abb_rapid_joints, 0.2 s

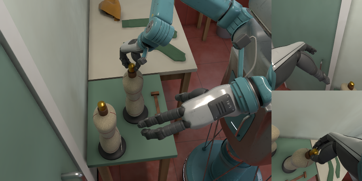R joints 127 29 -102 108 82 -105 118, 499 -164 320, 0 -1 -100, 70 -71 0, 20, tips 14 29 124, 24 63 125, 6 64 125. L joints 18 141 32 124 94 -49 123, 463 202 558, 59 -46 -67, -74 -64 -21, 96, tips 15 12 123, 21 -106 124, 4 -106 125. Torso joints 278. Base. Camera 535 466 967, -4 -62 -78, -99 12 -4
T_ROB_R: MoveAbsJ [127.3,28.9,-101.6,107.7,82.4,-104.5,117.8], vmax, fine, tool0;
T_ROB_R: g_MoveTo 19.6;
T_ROB_R: Set_thumb [14.3,29.0,123.7];
T_ROB_R: Set_index [23.7,63.4,125.4];
T_ROB_R: Set_middle [6.4,63.7,125.0];
T_ROB_L: MoveAbsJ [18.0,140.9,32.3,124.3,93.9,-49.1,122.7], vmax, fine, tool0;
T_ROB_L: g_MoveTo 96.0;
T_ROB_L: Set_thumb [15.1,11.9,123.1];
T_ROB_L: Set_index [21.2,-105.6,124.3];
T_ROB_L: Set_middle [4.1,-106.2,125.3];
Set_torso [278.4];
Set_base [0.0,0.0,0.0];

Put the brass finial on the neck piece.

T_ROB_R: MoveAbsJ [129.7,29.3,-104.2,108.8,83.2,-101.2,116.1], vmax, fine, tool0;
T_ROB_R: g_MoveTo 6.0;
T_ROB_R: Set_thumb [13.3,29.0,123.7];
T_ROB_R: Set_index [23.7,62.4,125.4];
T_ROB_R: Set_middle [6.4,62.7,124.9];
T_ROB_L: MoveAbsJ [18.1,140.9,32.3,124.3,94.0,-49.2,122.6], vmax, fine, tool0;
Set_base [0.0,-0.1,0.0];
